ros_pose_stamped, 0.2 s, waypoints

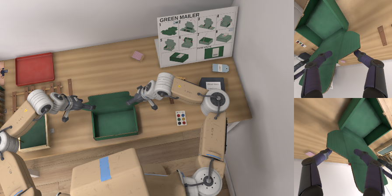R 479 -105 180, 27 37 -89, -53 83 18, 58, tips 0 -37 146, 0 37 146. L 490 122 183, 24 -40 -89, 60 78 -19, 58, tips 0 37 146, 0 -37 147. Base. Camera 9 -77 1438, 34 -7 -94, -18 -98 0
right_pose: {position: {x: 0.4791, y: -0.1050, z: 0.1801}, orientation: {x: -0.252, y: 0.939, z: 0.147, w: 0.183}}
right_gripper: {position: 0.0581}
right_thumb: {thumb_x: 0.0000, thumb_y: -0.0375, thumb_z: 0.1458}
right_index: {index_x: 0.0000, index_y: 0.0372, index_z: 0.1465}
left_pose: {position: {x: 0.4896, y: 0.1221, z: 0.1825}, orientation: {x: 0.291, y: 0.927, z: -0.159, w: 0.177}}
left_gripper: {position: 0.0579}
left_thumb: {thumb_x: 0.0000, thumb_y: 0.0373, thumb_z: 0.1461}
left_index: {index_x: 0.0000, index_y: -0.0371, index_z: 0.1467}
base: {forward: 0.0000, left: 0.0000, turn_left: 0.000}

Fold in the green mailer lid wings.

right_pose: {position: {x: 0.4769, y: -0.1026, z: 0.1818}, orientation: {x: -0.110, y: 0.969, z: 0.148, w: 0.167}}
right_gripper: {position: 0.0576}
right_thumb: {thumb_x: 0.0000, thumb_y: -0.0370, thumb_z: 0.1458}
right_index: {index_x: 0.0000, index_y: 0.0373, index_z: 0.1464}
left_pose: {position: {x: 0.4872, y: 0.1192, z: 0.1834}, orientation: {x: 0.150, y: 0.962, z: -0.161, w: 0.164}}
left_gripper: {position: 0.0574}
left_thumb: {thumb_x: 0.0000, thumb_y: 0.0380, thumb_z: 0.1460}
left_index: {index_x: 0.0000, index_y: -0.0382, index_z: 0.1466}
base: {forward: 0.0007, left: 0.0006, turn_left: 0.001}
